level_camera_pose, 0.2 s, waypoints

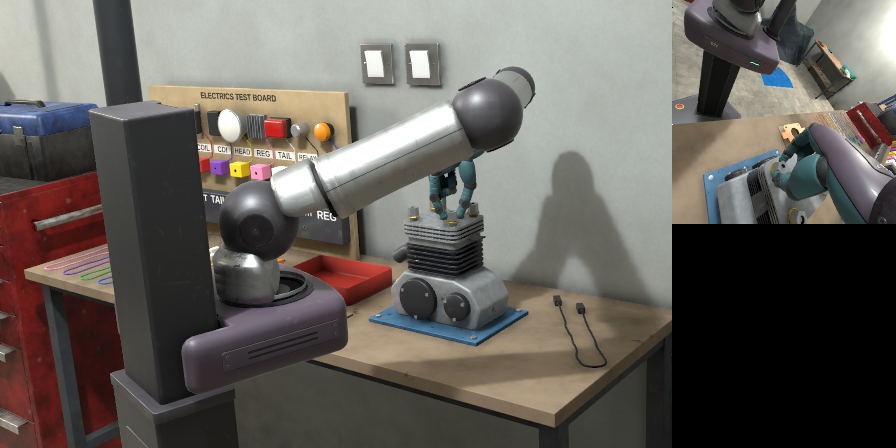R 173 431 1619, 0 100 0, -100 0 -1, 4, tips 16 34 124, 15 61 125, 7 45 63, -10 43 56, -22 41 51. Base. Camera 1451, -2 26 97, 100 7 0
R543608655500600500400500499004t500500500i500500500m500500500r500500500l500500500 B500500500

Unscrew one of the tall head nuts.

R543608655500600500400500499000t501502500i501498500
